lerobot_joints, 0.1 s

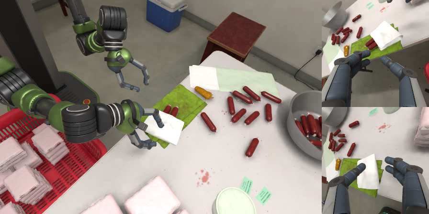R joints -4 45 73 64 -79 87, 807 -25 864, 55 42 -72, 16 -90 -40, 44, tips 0 -31 146, 12 30 147, -12 30 147. L joints -13 23 121 21 -108 73, 642 94 862, 78 12 -61, -25 -84 -48, 23, tips 0 21 145, 12 -19 147, -12 -19 146. Torso joints 370. Camera 957 -291 1430, -28 51 -81, 78 62 12
{"right_j1.pos": -3.5, "right_j2.pos": 45.0, "right_j3.pos": 72.6, "right_j4.pos": 64.0, "right_j5.pos": -78.7, "right_j6.pos": 87.3, "right_grip.pos": 35, "right_thumb_x.pos": 0.0, "right_thumb_y.pos": -30.9, "right_thumb_z.pos": 145.6, "right_index_x.pos": 11.5, "right_index_y.pos": 29.6, "right_index_z.pos": 146.5, "right_middle_x.pos": -11.5, "right_middle_y.pos": 30.3, "right_middle_z.pos": 146.9, "left_j1.pos": -13.2, "left_j2.pos": 22.7, "left_j3.pos": 121.0, "left_j4.pos": 20.6, "left_j5.pos": -108.1, "left_j6.pos": 72.6, "left_grip.pos": 18, "left_thumb_x.pos": 0.0, "left_thumb_y.pos": 20.7, "left_thumb_z.pos": 145.3, "left_index_x.pos": 11.5, "left_index_y.pos": -19.2, "left_index_z.pos": 146.6, "left_middle_x.pos": -11.5, "left_middle_y.pos": -19.2, "left_middle_z.pos": 146.4, "t1.pos": 369.6}

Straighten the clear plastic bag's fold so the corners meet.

{"right_j1.pos": -3.5, "right_j2.pos": 45.0, "right_j3.pos": 72.6, "right_j4.pos": 64.0, "right_j5.pos": -78.7, "right_j6.pos": 87.3, "right_grip.pos": 35, "right_thumb_x.pos": 0.0, "right_thumb_y.pos": -31.0, "right_thumb_z.pos": 145.6, "right_index_x.pos": 11.5, "right_index_y.pos": 29.7, "right_index_z.pos": 146.5, "right_middle_x.pos": -11.5, "right_middle_y.pos": 30.4, "right_middle_z.pos": 146.9, "left_j1.pos": -12.7, "left_j2.pos": 22.6, "left_j3.pos": 121.1, "left_j4.pos": 21.4, "left_j5.pos": -107.6, "left_j6.pos": 73.3, "left_grip.pos": 18, "left_thumb_x.pos": 0.0, "left_thumb_y.pos": 20.2, "left_thumb_z.pos": 145.3, "left_index_x.pos": 11.5, "left_index_y.pos": -19.3, "left_index_z.pos": 146.5, "left_middle_x.pos": -11.5, "left_middle_y.pos": -19.3, "left_middle_z.pos": 146.2, "t1.pos": 369.7}
